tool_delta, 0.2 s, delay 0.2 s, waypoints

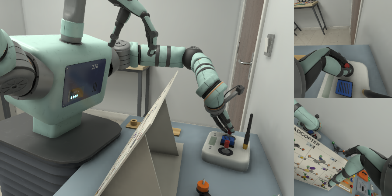R -32 45 476, -8 100 4, 90 8 -43, 81, tips 13 -10 103, 18 89 104, 3 90 105. L 296 335 683, 59 80 -16, 14 -29 -95, 14, tips 17 -24 105, 19 -50 105, 5 -51 105. Base. Camera 402, 1 32 95, 100 -4 0

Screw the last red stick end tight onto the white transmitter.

R500500500500500500500 L501502500523512467509t497503500i500494500m500495500 B500500500
